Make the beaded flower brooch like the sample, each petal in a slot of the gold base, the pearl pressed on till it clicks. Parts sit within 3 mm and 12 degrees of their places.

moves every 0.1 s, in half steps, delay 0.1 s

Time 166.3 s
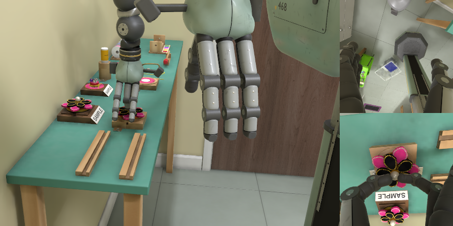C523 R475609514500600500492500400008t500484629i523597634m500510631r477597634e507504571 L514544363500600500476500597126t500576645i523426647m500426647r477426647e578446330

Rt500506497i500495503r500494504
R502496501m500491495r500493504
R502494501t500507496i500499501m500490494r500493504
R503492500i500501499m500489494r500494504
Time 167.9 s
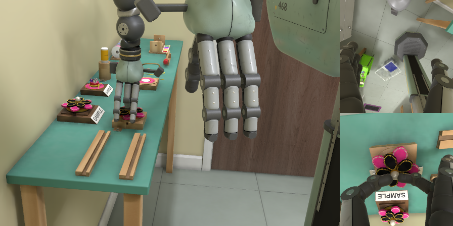C523 R475609514500600500492500400008t500484630i523585642m500510631r477578644e507505571 L514544363500600500476500597126t500576645i523426647m500426647r477426647e578446330

Rt500504498i500502499m500494497
Rt500500501i500501500m500499500
Rt500499500m500501500
Rt500499500
Rt500498500i500499500m500502500
Ri500500501m500503500r500502499
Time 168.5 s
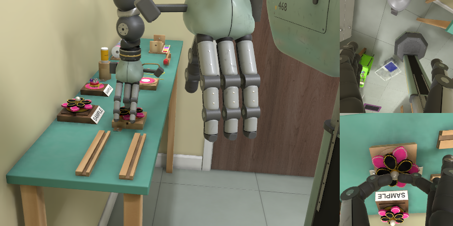C523 R475609514500600500492500400009t500484629i523585642m500510631r477578644e507505571 L514545363500600500476500597126t500576645i523426647m500426647r477426647e578446330

Rt500494500i500502499m500506500r500504498
Rt500491500i500510493m500509500r500514493
Rt500489501i500511492m500511500r500515492
Rt500493500i500508494m500509500r500513492
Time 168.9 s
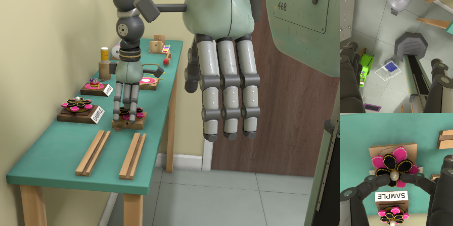C523 R475610514500600500492500400019t500479629i523588641m500516631r477583642e507505571 L514545363500600500476501597126t500576645i523426647m500426647r477426647e578446330

Rt500498499r500511492
Ri500510492r500509493
hold
hold
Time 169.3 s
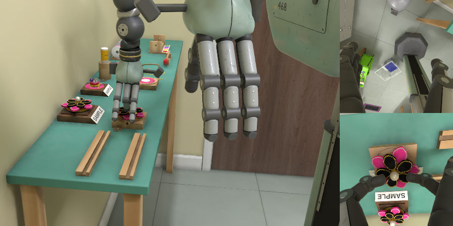C523 R475609513500600500492500400033t500473629i523594636m500524631r477599632e507505571 L514544363500600500476501597126t500576645i523426647m500426647r477426647e578446330

hold
Rr500501499
Ri500501499
hold
R502490501
R502476501
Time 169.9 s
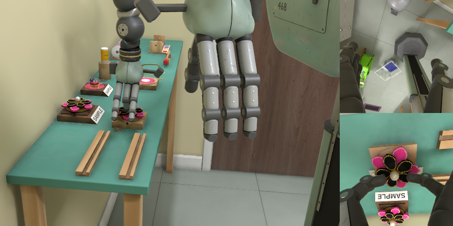C523 R475609514500600500492500400033t500474628i523602630m500525631r477602629e507505571 L514544363500600500476500597126t500576645i523426647m500426647r477426647e578446330

R500456500
R497438500
R490434500e503470502
R483444499e496476495
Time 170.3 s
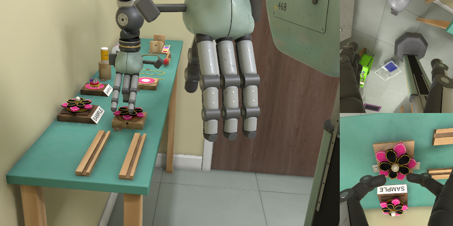C523 R475601514500600500492500400033t500474628i523601630m500525631r477602629e509502572 L514545363500600500476501597126t500576645i523426647m500426647r477426647e578446330

R479460501e493484492
R479478501
R484488501
R494496501
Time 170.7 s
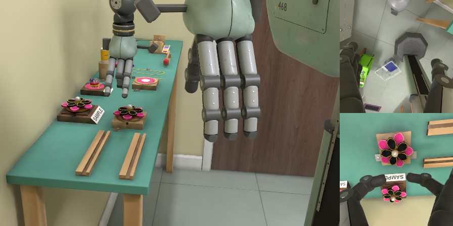C523 R470592514500600500492500400033t500474628i523601630m500525631r477603629e508498572 L514545363500600500476500597126t500576645i523426647m500426647r477426647e578446330

hold
R503498500
hold
hold
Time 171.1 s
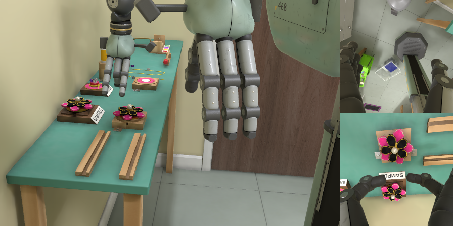C523 R469592514500600500492500400033t500474628i523601630m500525631r477603629e508498571 L514544363500600500476501597126t500576645i523426647m500426647r477426647e578446330

hold
hold
hold
hold
